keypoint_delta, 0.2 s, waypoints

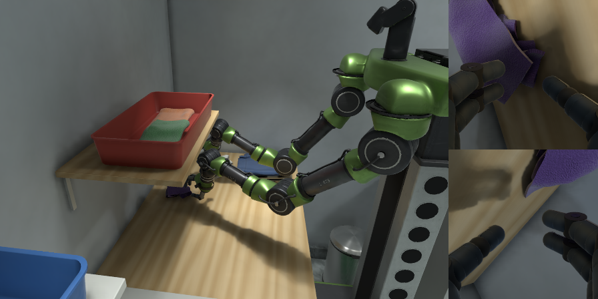R -146 711 1378, -73 69 5, -56 -55 -62, 35, tips 0 -26 146, 12 26 147, -12 26 147. L -151 751 1162, -55 64 53, 46 76 -45, 35, tips 0 27 146, 12 -25 147, -12 -25 147. Base. Camera 806, 0 43 90, 100 0 0

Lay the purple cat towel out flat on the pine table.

R493508504504507486493490500t500500500i500500500m500500500 L496502503500500500500500500t500500500i500500500m500500500 B500500500
